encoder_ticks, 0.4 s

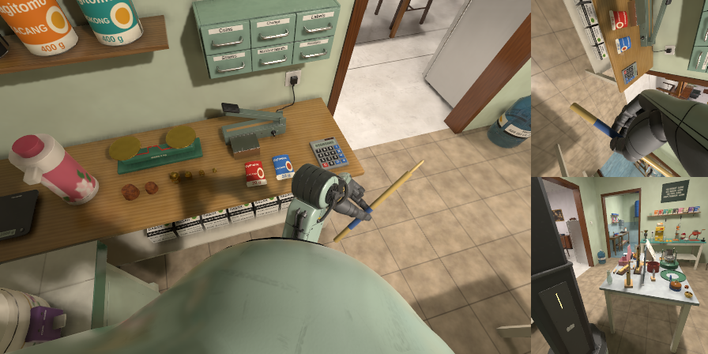R joints 9 0 141 -29 -106 -68, 421 -196 407, -13 -82 -56, 84 20 -50, 9, tips 19 42 148, 30 69 150, 7 70 150, -14 52 67. Torso joints 819. Base. Head 9 57. Camera 99 11 1026, 53 8 -84, 15 -99 0
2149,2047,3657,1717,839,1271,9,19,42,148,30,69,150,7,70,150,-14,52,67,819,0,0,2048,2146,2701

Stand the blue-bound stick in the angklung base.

2150,2046,3657,1718,840,1270,0,23,66,139,28,55,144,7,58,145,-13,52,67,819,0,0,1925,2147,2701
